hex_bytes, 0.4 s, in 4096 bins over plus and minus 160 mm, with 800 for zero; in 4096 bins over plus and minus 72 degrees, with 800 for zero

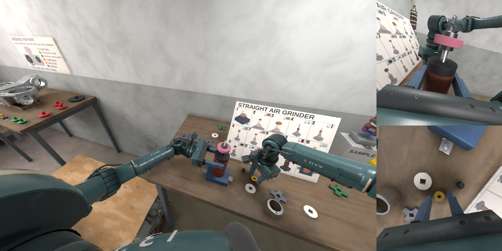R 304 529 312, 0 100 0, -31 0 95, 38. L 143 437 336, 94 1 -35, -35 0 -94, 59. Base. Camera 558, 0 61 80, 100 0 0

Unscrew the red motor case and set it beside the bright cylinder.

94A89C3E47FB8019D65697FD7F580694C7FD7FD8DE800800800
